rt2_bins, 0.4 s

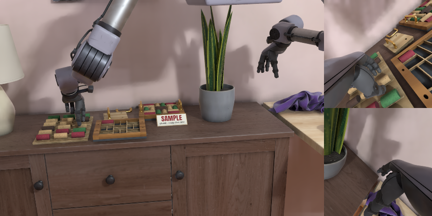R 301 -328 185, 0 1 -100, 100 0 0, 96, tips 15 -12 123, 26 105 124, 5 106 125, -16 106 122, -40 102 103. L 391 451 45, 0 0 -100, -98 20 0, 36, tips 15 -21 124, 23 -72 125, 5 -73 125, -11 -40 66, -27 -38 59. Base. Camera -1003 505 499, 92 -26 -29, -28 -96 -3

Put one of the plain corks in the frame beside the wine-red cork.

0 128 128 128 128 128 128 0 128 128 128 128 128 128 128 128 128 128 128 128 128 128 128 127 128 114 128 128 131 193 128 123 128 128 134 128 128 133 128 128 128 128 128 128 128 128 128 128
